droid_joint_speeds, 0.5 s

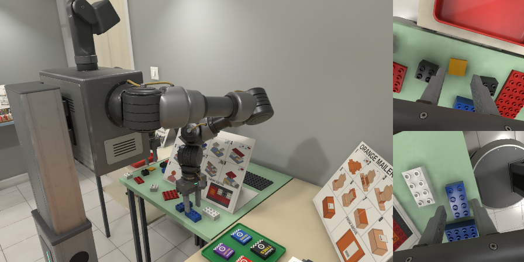R joints 85 17 -130 138 -63 -33 119, 283 -191 51, 0 0 -100, -100 9 0, 41. L joints 89 35 -125 117 -58 -16 79, 411 260 49, 0 0 -100, 100 3 0, 41. Torso joints 777. Base. Camera -299 -843 652, 65 69 -33, 72 -70 -4

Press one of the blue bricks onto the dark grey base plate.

[-0.14, 0.07, 0.08, -0.09, -0.07, -0.04, -0.12, 0.63, -0.01, -0.01, 0.00, -0.01, 0.00, 0.00, 0.00, 0.63, 0.005, 0.000, 0.000, 0.000]
